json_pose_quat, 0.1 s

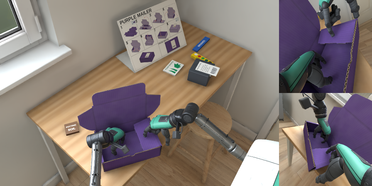R 551 -139 76, -2 11 -99, 85 52 4, 60, tips 15 -5 124, 15 95 125, 6 44 75, -10 40 66, -22 39 60. L 642 -7 17, -1 -1 -100, -48 88 0, 31, tips 15 -15 124, 15 -78 125, 6 -43 74, -10 -40 66, -22 -39 60. Base. Camera 95 283 1014, 55 -40 -73, -59 -81 0
{"right": {"position": [0.551, -0.139, 0.076], "rotation": [0.034, -0.488, -0.871, -0.042], "gripper": 0.060, "thumb": [0.015, -0.005, 0.124], "index": [0.015, 0.095, 0.125], "middle": [0.006, 0.044, 0.075], "ring": [-0.010, 0.040, 0.066], "little": [-0.022, 0.039, 0.060]}, "left": {"position": [0.642, -0.007, 0.017], "rotation": [0.004, 0.249, -0.968, 0.003], "gripper": 0.031, "thumb": [0.015, -0.015, 0.124], "index": [0.015, -0.078, 0.125], "middle": [0.006, -0.043, 0.074], "ring": [-0.010, -0.040, 0.066], "little": [-0.022, -0.039, 0.060]}, "base": [0.000, 0.000, 0.000]}

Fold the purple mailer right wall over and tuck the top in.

{"right": {"position": [0.555, -0.139, 0.074], "rotation": [0.005, -0.434, -0.901, -0.014], "gripper": 0.052, "thumb": [0.015, 0.001, 0.124], "index": [0.015, 0.090, 0.125]}, "left": {"position": [0.641, -0.005, 0.008], "rotation": [0.005, 0.250, -0.968, 0.001], "gripper": 0.029, "thumb": [0.016, -0.016, 0.125], "index": [0.016, -0.077, 0.125], "little": [-0.021, -0.039, 0.060]}}
